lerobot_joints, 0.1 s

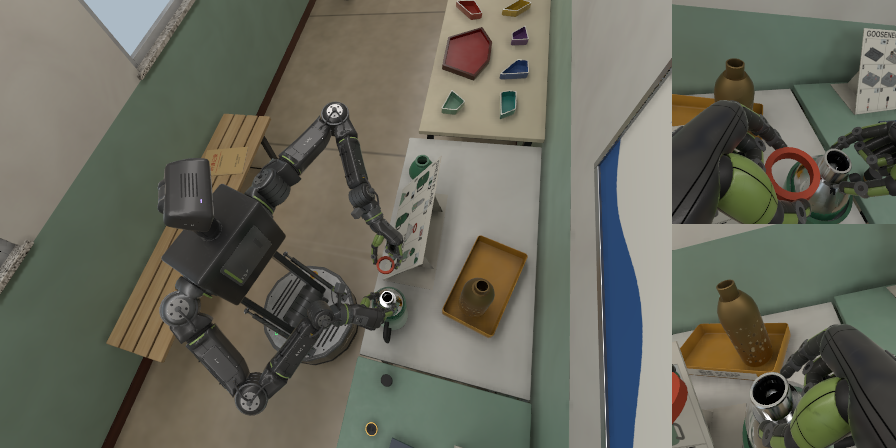R joints 57 19 -71 108 24 -60 106, 487 119 244, 5 74 -67, 100 -7 -1, 31, tips 15 15 124, 15 77 126, 6 45 64, -10 42 57, -22 41 52. L joints 112 84 -123 131 51 -28 100, 444 215 296, 19 -71 -68, -97 -26 0, 33, tips 15 -13 124, 15 -78 125, 6 -45 63, -10 -43 56, -22 -42 51. Torso joints 442. Base. Camera 701 -77 1327, -40 28 -87, 83 52 -21
{"right_j1.pos": 57.3, "right_j2.pos": 19.4, "right_j3.pos": -71.1, "right_j4.pos": 107.7, "right_j5.pos": 24.3, "right_j6.pos": -60.0, "right_j7.pos": 106.4, "right_grip.pos": 32, "right_thumb_x.pos": 15.0, "right_thumb_y.pos": 15.3, "right_thumb_z.pos": 124.1, "right_index_x.pos": 14.8, "right_index_y.pos": 76.8, "right_index_z.pos": 125.6, "right_middle_x.pos": 6.4, "right_middle_y.pos": 44.8, "right_middle_z.pos": 63.9, "right_ring_x.pos": -9.9, "right_ring_y.pos": 42.4, "right_ring_z.pos": 56.8, "right_little_x.pos": -21.8, "right_little_y.pos": 41.2, "right_little_z.pos": 51.8, "left_j1.pos": 112.4, "left_j2.pos": 83.8, "left_j3.pos": -123.1, "left_j4.pos": 131.3, "left_j5.pos": 51.4, "left_j6.pos": -28.4, "left_j7.pos": 100.5, "left_grip.pos": 34, "left_thumb_x.pos": 14.9, "left_thumb_y.pos": -13.5, "left_thumb_z.pos": 124.4, "left_index_x.pos": 14.9, "left_index_y.pos": -77.7, "left_index_z.pos": 125.3, "left_middle_x.pos": 6.1, "left_middle_y.pos": -45.4, "left_middle_z.pos": 62.8, "left_ring_x.pos": -10.2, "left_ring_y.pos": -42.9, "left_ring_z.pos": 55.9, "left_little_x.pos": -22.1, "left_little_y.pos": -42.1, "left_little_z.pos": 50.6, "t1.pos": 441.7, "forward.pos": 0.0, "left.pos": 0.0, "turn_left.pos": 0.0}

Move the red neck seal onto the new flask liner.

{"right_j1.pos": 58.3, "right_j2.pos": 22.1, "right_j3.pos": -69.9, "right_j4.pos": 110.0, "right_j5.pos": 27.3, "right_j6.pos": -60.3, "right_j7.pos": 105.0, "right_grip.pos": 40, "right_thumb_x.pos": 15.3, "right_thumb_y.pos": 9.7, "right_thumb_z.pos": 124.1, "right_index_x.pos": 14.8, "right_index_y.pos": 82.8, "right_index_z.pos": 125.6, "right_middle_x.pos": 6.4, "right_middle_y.pos": 42.8, "right_middle_z.pos": 71.9, "right_ring_x.pos": -9.9, "right_ring_y.pos": 42.4, "right_ring_z.pos": 61.8, "right_little_x.pos": -20.8, "right_little_y.pos": 39.2, "right_little_z.pos": 57.8, "left_j1.pos": 106.1, "left_j2.pos": 72.4, "left_j3.pos": -118.9, "left_j4.pos": 129.7, "left_j5.pos": 36.6, "left_j6.pos": -32.2, "left_j7.pos": 120.6, "left_grip.pos": 18, "left_thumb_x.pos": 15.5, "left_thumb_y.pos": -29.4, "left_thumb_z.pos": 122.4, "left_index_x.pos": 16.1, "left_index_y.pos": -62.9, "left_index_z.pos": 122.6, "left_middle_x.pos": 6.1, "left_middle_y.pos": -45.5, "left_middle_z.pos": 62.8, "left_ring_x.pos": -10.4, "left_ring_y.pos": -43.2, "left_ring_z.pos": 55.9, "left_little_x.pos": -21.7, "left_little_y.pos": -42.1, "left_little_z.pos": 50.5, "t1.pos": 441.7, "forward.pos": -0.1, "left.pos": 0.1, "turn_left.pos": 0.0}
